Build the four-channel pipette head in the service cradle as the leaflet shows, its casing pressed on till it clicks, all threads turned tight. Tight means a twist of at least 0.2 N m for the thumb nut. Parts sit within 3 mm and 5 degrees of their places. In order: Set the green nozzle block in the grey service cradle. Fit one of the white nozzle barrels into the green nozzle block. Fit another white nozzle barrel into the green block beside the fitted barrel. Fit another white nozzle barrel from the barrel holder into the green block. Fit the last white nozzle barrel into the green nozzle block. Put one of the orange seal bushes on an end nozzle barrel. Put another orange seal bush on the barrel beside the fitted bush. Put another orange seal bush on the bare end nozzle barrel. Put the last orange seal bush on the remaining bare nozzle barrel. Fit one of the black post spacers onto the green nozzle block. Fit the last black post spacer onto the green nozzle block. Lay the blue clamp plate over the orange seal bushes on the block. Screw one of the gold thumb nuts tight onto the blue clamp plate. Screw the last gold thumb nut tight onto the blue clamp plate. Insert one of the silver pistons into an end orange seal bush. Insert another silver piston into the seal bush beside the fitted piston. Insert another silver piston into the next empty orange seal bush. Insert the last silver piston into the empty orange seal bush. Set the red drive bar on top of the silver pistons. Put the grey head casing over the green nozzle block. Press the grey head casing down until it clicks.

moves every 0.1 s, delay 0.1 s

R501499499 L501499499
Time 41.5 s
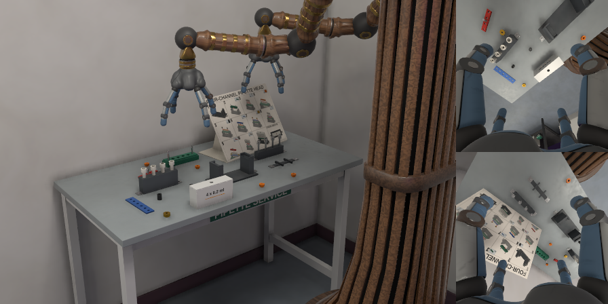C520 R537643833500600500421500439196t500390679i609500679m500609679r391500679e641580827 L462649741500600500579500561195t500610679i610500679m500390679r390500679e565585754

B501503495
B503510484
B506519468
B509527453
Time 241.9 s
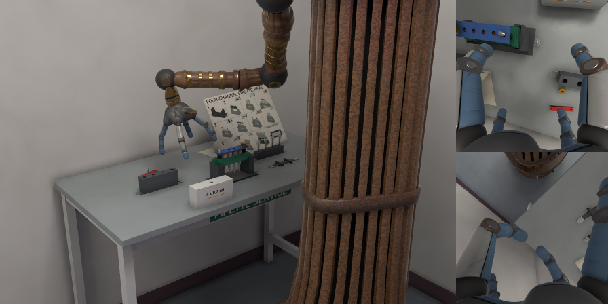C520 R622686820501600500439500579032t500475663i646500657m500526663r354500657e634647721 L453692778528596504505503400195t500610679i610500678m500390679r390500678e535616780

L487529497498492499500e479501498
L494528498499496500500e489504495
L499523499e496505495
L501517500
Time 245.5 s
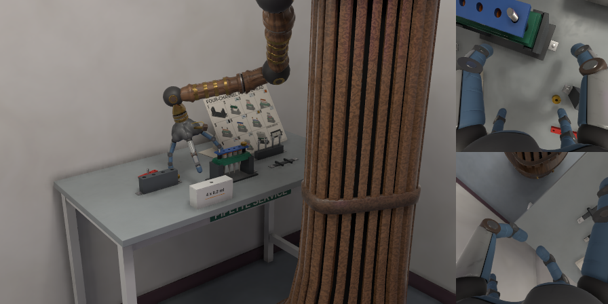C520 R623686820501600500439500579032t500475663i646500657m500526663r354500657e634648721 L464709785529596504515500401195t500610679i610500678m500390679r390500678e545616780

hold
L500490499t500497500i496500500m500504500r504500500
L500480499500498500500t500491500i490500500m500509500r509500500
L499478499498494501500t500488500i487500500m500512500r513500500
L497481499496488501500t500490500i487500500m500512500r512500500
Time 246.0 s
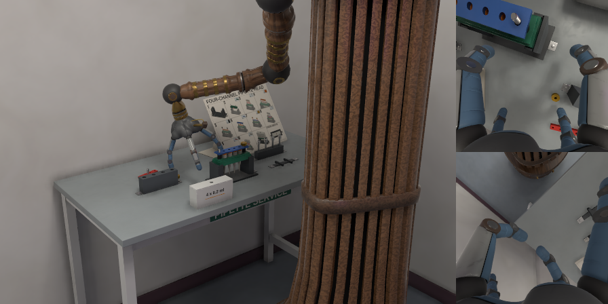C520 R622686820501600500439500579032t500475663i646500657m500526663r354500657e634648721 L464703785529596505518500402187t500604679i602500679m500397679r397500679e546614781

L494486498495482502500t500492500i487500500m500512500r512500500e498485513
L492491497493477502500t500495500i487500500m500512500r512500500e497484514
L492496498493474502500t500495500i487500500m500512500r512500500e496485513
L491500497493473503500t500494500i487500500m500512500r512500500e496486512
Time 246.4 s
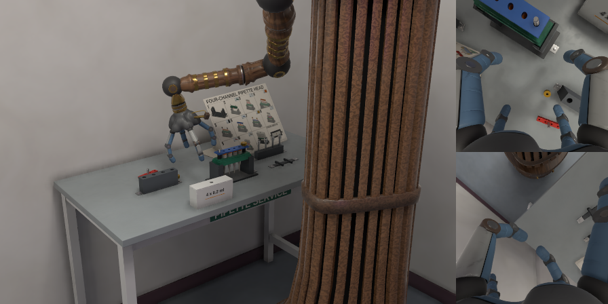C520 R623686820501600500439500579032t500475663i646500657m500526663r354500657e634647721 L461699784525597504546492411162t500593679i586500679m500412679r412500679e545608787

L491501497493473504500t500492500i487500500m500512500r512500500e496486511
L491502497493472503500t500491500i487500500m500512500r512500500
L491503497494472503500t500490500i488500500m500512500r512500500
L491504497494472504500t500490500i488500500m500512500r512500500
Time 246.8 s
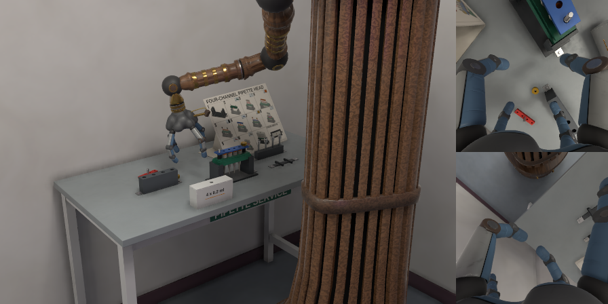C520 R623686820501600500439500579032t500475663i646500657m500526663r354500657e634647721 L456700783519598503579487440137t500583679i570500679m500427679r427500679e543602791

L491505497494472504500t500490500i488500500m500512500r512500500
L491504498495472504500t500490500i488500500m500512500r512500500e494487509
L491504497496472504500t500490500i488500500m500512500r512500500e494487509
L491504497496471504500t500488500i488500500m500512500r512500500e494489508
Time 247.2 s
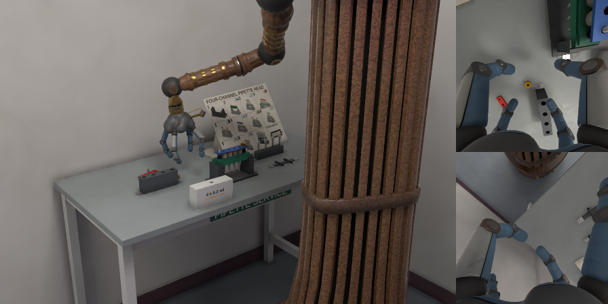C520 R622686820501600500439500579032t500475663i646500657m500526663r354500657e634647721 L452702782512599502597489479110t500570679i556500679m500441679r441500679e540597795

L491506497497471504500t500488500i489500500m500512500r512500500e494490507
L492507497497472504500t500488500i489500500m500512500r512500500e494490506
L491510497497472504500t500487500i488500500m500512500r512500500e493492504
L492513497498473504500t500487500i488500500m500512500r512500500e492495503
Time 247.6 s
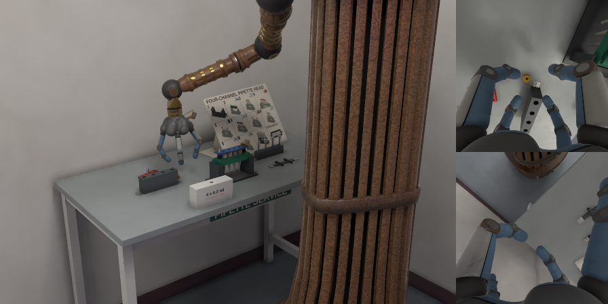C520 R622686820501600500439500579032t500475663i646500657m500526663r354500657e634647721 L447705781506600501597494523081t500555679i542500679m500455679r455500679e537593797

L493517498499477504500t500487500i488500500m500512500r512500500e492499501
L495520498499482503500t500487500i495500500m500512500r512500500e493503498
L497520499500490502500t500487500i495500500m500506500r506500500e494506496
L500518498500496502500t500487500i497500500m500505500r505500500
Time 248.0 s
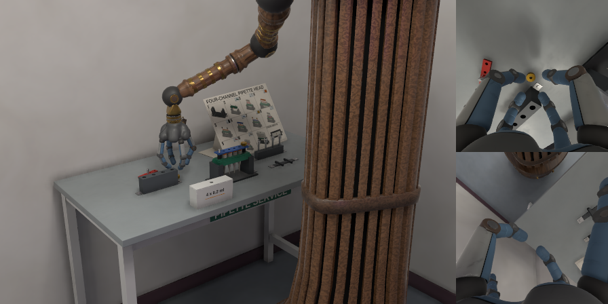C520 R622686820501600500439500579032t500475663i646500657m500526663r354500657e634647721 L444714781501600500585499553050t500538679i531500679m500469679r469500679e533594797

L501510498500499501500t500489495i482500492m500517492r517500492
L501502500t500498500i498500500m500502500r502500500
Lt500499500m500498501
Lt500501502
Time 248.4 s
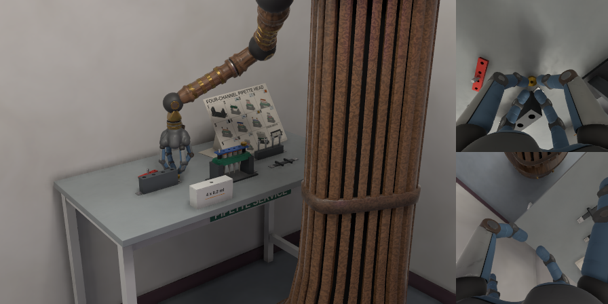C520 R622686820501600500439500579032t500475663i646500657m500526663r354500657e634647721 L444718781500600500584500554031t500528678i522500676m500478677r478500677e533595796

hold
hold
L500506499
L500512499
